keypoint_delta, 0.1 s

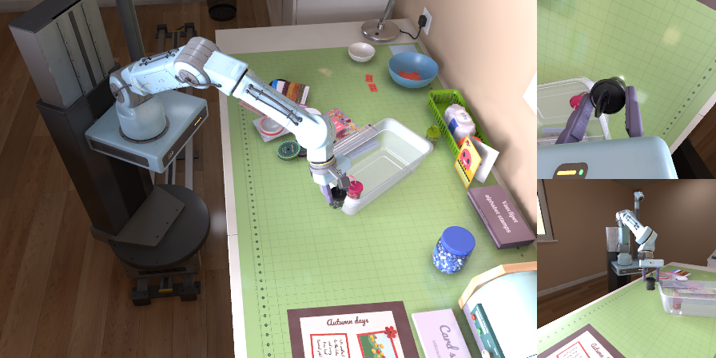R 162 965 798, 25 92 -30, -76 0 -64, 47. Base. Camera 1141, 0 75 67, 100 0 0

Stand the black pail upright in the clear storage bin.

R529482537493500499510500507 B500500500
